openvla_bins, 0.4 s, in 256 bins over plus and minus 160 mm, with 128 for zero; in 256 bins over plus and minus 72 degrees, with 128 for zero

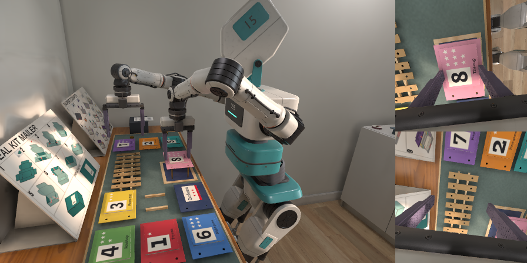R -310 7 991, -3 94 34, 97 -5 24, 128. L -84 101 952, -3 94 35, 97 -5 24, 84. Base. Camera 505, 3 -94 -35

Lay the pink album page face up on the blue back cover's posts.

128 128 128 128 128 128 255 128 131 129 128 128 128 156 128 128 128
